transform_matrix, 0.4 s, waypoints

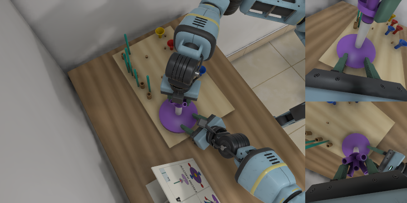R 584 -208 156, 0 0 -100, -83 56 0, 47. L 560 -156 49, 33 -71 -62, -91 -41 0, 50. Base. Camera 738 106 973, -8 -38 -92, -94 33 -6
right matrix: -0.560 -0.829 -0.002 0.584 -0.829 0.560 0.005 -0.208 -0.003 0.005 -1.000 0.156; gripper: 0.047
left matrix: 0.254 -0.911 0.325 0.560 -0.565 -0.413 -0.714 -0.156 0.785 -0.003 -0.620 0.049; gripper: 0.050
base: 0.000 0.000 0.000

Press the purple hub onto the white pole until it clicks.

right matrix: -0.560 -0.828 -0.006 0.586 -0.828 0.560 0.000 -0.209 0.003 0.005 -1.000 0.129; gripper: 0.036
left matrix: 0.266 -0.910 0.319 0.560 -0.586 -0.415 -0.696 -0.156 0.766 -0.001 -0.643 0.033
